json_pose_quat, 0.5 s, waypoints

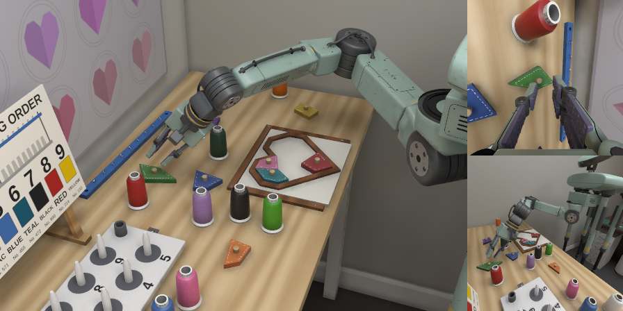R 797 174 72, 59 18 -78, 78 12 62, 25. Base. Camera 41 964 829, 47 -67 -58, -83 -56 -2
{"arm": {"position": [0.797, 0.174, 0.072], "rotation": [0.181, 0.603, 0.727, 0.275], "gripper": 0.025}, "base": [0.000, 0.000, 0.000]}

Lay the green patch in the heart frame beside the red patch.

{"arm": {"position": [0.818, 0.179, 0.054], "rotation": [0.033, 0.638, 0.768, 0.048]}}
